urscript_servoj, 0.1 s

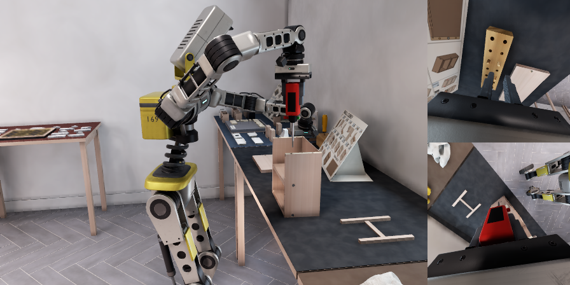R joints 135 28 -112 84 -53 96 154, 443 -139 1240, 1 0 -100, -97 23 -1, 42. L joints 66 50 -70 73 62 -97 -53, 497 411 920, -9 28 -96, -96 -29 1, 22. Torso joints 465. Base. Camera 420 -1414 1432, -19 95 -25, 98 18 -3
servoj([2.3512, 0.4965, -1.9467, 1.4719, -0.9204, 1.6792, 2.6845]) # right
rq_move(158) # right
servoj([1.1533, 0.8706, -1.2237, 1.2760, 1.0790, -1.7015, -0.9226]) # left
rq_move(204) # left
set_torso([0.465])
set_base([0.000, 0.000, 0.0000])

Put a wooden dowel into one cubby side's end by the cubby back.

servoj([2.3529, 0.4960, -1.9457, 1.4710, -0.9195, 1.6811, 2.6846]) # right
rq_move(181) # right
servoj([1.1185, 0.8573, -1.2301, 1.2463, 1.0639, -1.6545, -0.9252]) # left
